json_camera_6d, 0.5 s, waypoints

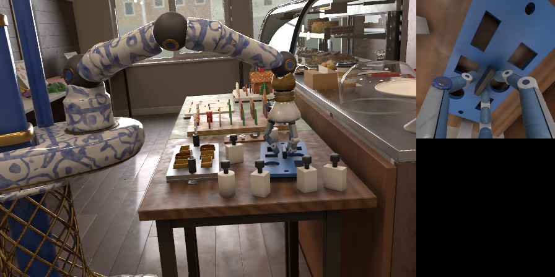R 230 32 1148, 8 96 28, 99 -3 -16, 33, tips 0 -25 147, 21 12 146, -22 12 146. Base. Camera 411, -7 -96 -27
{"arm": {"position": [0.230, 0.032, 1.148], "rotation": [0.139, -0.284, 0.949, 0.987, -0.035, -0.156], "gripper": 0.033, "thumb": [0.000, -0.025, 0.147], "index": [0.021, 0.012, 0.146], "middle": [-0.022, 0.012, 0.146]}, "base": [0.000, 0.000, 0.000]}

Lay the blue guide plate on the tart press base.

{"arm": {"position": [0.230, 0.032, 1.148], "rotation": [0.139, -0.284, 0.949, 0.987, -0.035, -0.155], "gripper": 0.003, "thumb": [0.000, -0.007, 0.146], "index": [0.012, 0.007, 0.146], "middle": [-0.011, 0.006, 0.146]}, "base": [0.000, 0.000, 0.000]}
